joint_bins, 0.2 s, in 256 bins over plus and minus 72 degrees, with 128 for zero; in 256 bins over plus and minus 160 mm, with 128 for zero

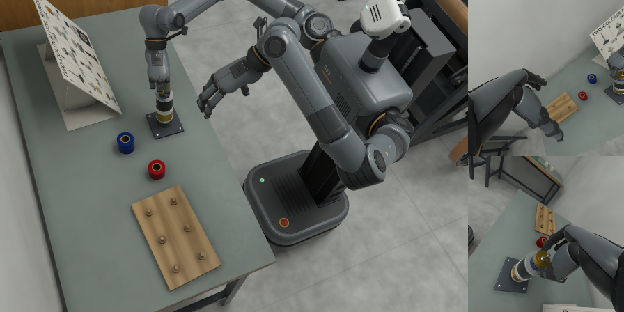R joints 75 78 -62 91 124 -69 -46, 604 -249 984, 0 1 -100, 29 96 1, 17, tips 12 24 123, 25 68 125, 6 45 63, -13 42 57. L joints 110 49 -54 79 -101 102 -128, 535 13 1235, 0 0 -100, -100 0 0, 96, tips 17 13 122, 29 -106 123, 6 -107 125, -18 -107 121. Torso joints 560. Base. Camera 880 560 2058, -31 -40 -86, -90 41 14

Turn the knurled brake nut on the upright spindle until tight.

128 133 126 135 123 137 144 4 128 128 128 128 128 128 128 128 128 128 128 128 128 128 128 128 128 128 128 255 128 128 128 128 128 128 128 128 128 128 128 128 128 128 128 128
